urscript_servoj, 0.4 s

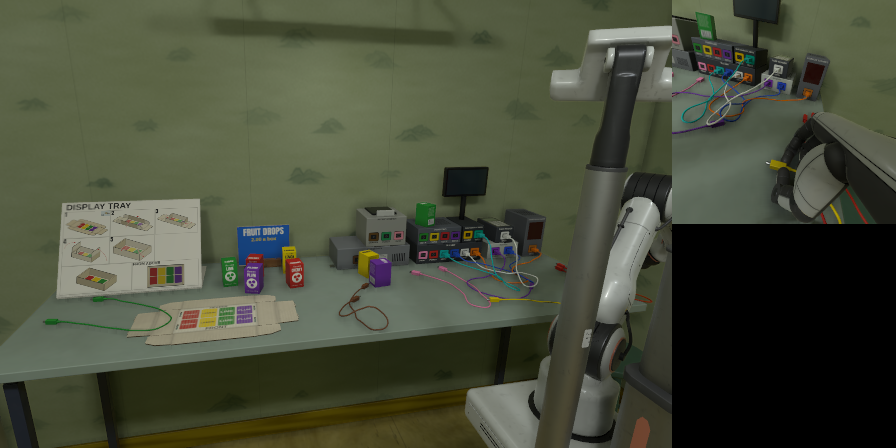R joints 64 31 89 28 80 -99, 470 -416 817, 7 41 -91, 100 -7 5, 0, tips 25 52 152, 26 80 157, 9 61 93, -14 58 83, -30 58 75. Torso joints 344. Base. Camera -563 670 1391, 94 -21 -27, -21 -98 1
servoj([1.1202, 0.5485, 1.5602, 0.4929, 1.3962, -1.7365])
rq_move(255)
set_thumb([0.025, 0.052, 0.152])
set_index([0.026, 0.080, 0.157])
set_middle([0.009, 0.061, 0.093])
set_ring([-0.014, 0.058, 0.083])
set_little([-0.030, 0.058, 0.075])
set_torso([0.344])
set_base([0.000, 0.000, 0.0000])

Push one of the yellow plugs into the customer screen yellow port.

servoj([1.1197, 0.5307, 1.5633, 0.4942, 1.3935, -1.7119])
set_thumb([0.028, 0.074, 0.142])
set_index([0.031, 0.056, 0.142])
set_middle([0.009, 0.063, 0.090])
set_ring([-0.015, 0.060, 0.080])
set_little([-0.031, 0.059, 0.073])
set_base([0.000, 0.000, 0.0004])
